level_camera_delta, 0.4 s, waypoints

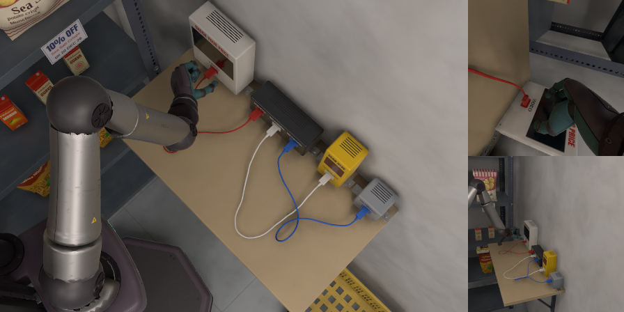R -84 1175 616, 62 47 62, -71 0 71, 38, tips 16 11 125, 15 84 125, 7 43 74, -10 41 65, -22 39 57. Camera 1275, 0 95 32, 100 0 0

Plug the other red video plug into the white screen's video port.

R481452435500500500499t500500500i500500500m500500500r500500501l500500503
